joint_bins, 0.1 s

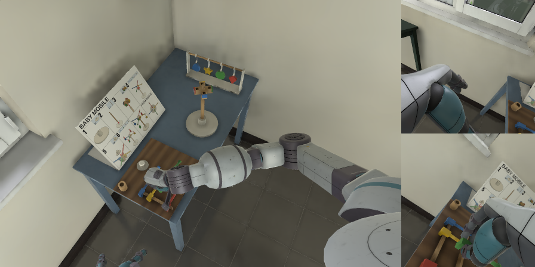R joints 58 29 -66 104 16 -79 51, 675 -14 132, 3 -13 -99, 98 20 0, 10, tips 21 42 152, 33 73 155, 9 73 154. L joints 3 29 -1 135 13 -73 90, 547 262 223, 43 -54 -72, -63 -75 19, 119, tips 21 14 152, 30 -130 154, 6 -130 154. Torso joints 528. Base. Camera 248 224 1251, 36 -41 -84, -73 -68 2

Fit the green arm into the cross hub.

130 132 132 131 131 122 130 0 128 127 128 128 128 128 128 128 128 128 128 128 128 128 128 128 255 128 128 128 128 128 128 128 128 128 128 128 128 128
